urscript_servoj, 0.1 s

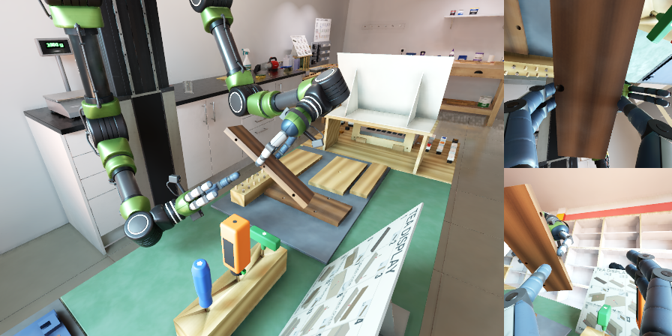R joints 19 -13 78 108 -93 -61, 458 -154 212, 72 35 59, 27 -93 23, 110, tips 0 -64 145, 12 63 147, -12 63 147. L joints -12 23 88 64 -103 145, 492 -17 238, -50 -30 -81, 22 -95 22, 83, tips 0 49 145, 12 -51 147, -12 -51 147. Torso joints 727. Base. Camera 847 -538 534, -55 70 -46, 79 61 -1
servoj([0.3260, -0.2299, 1.3682, 1.8866, -1.6227, -1.0686]) # right
rq_move(33) # right
set_thumb([0.000, -0.064, 0.145]) # right
set_index([0.012, 0.063, 0.147]) # right
set_middle([-0.012, 0.063, 0.147]) # right
servoj([-0.2023, 0.4034, 1.5336, 1.1118, -1.8064, 2.5241]) # left
rq_move(88) # left
set_thumb([0.000, 0.049, 0.145]) # left
set_index([0.012, -0.051, 0.147]) # left
set_middle([-0.012, -0.051, 0.147]) # left
set_torso([0.727])
set_base([0.000, 0.000, 0.0000])

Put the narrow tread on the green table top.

servoj([0.3268, -0.2301, 1.3685, 1.8861, -1.6237, -1.0684]) # right
rq_move(32) # right
set_thumb([0.000, -0.064, 0.146]) # right
servoj([-0.2701, 0.4862, 1.4356, 1.2179, -1.7762, 2.6841]) # left
rq_move(118) # left
set_thumb([0.000, 0.008, 0.136]) # left
set_index([0.012, -0.015, 0.142]) # left
set_middle([-0.012, -0.015, 0.142]) # left
set_base([0.000, 0.000, -0.0005])
